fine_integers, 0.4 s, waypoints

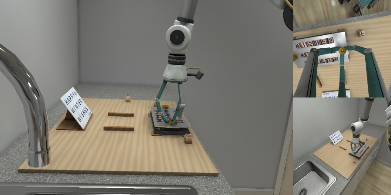R 186 -528 61, 0 0 -100, 96 27 0, 21, tips 0 -16 199, 16 9 199, -14 8 199. Base. Camera 795 82 360, -61 -76 -25, -79 61 5
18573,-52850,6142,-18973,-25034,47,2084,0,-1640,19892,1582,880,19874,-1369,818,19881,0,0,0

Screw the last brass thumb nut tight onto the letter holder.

18667,-52763,6019,-19696,-24536,-31,597,100,-406,19552,-558,-88,19076,370,20,19195,0,-20,-1
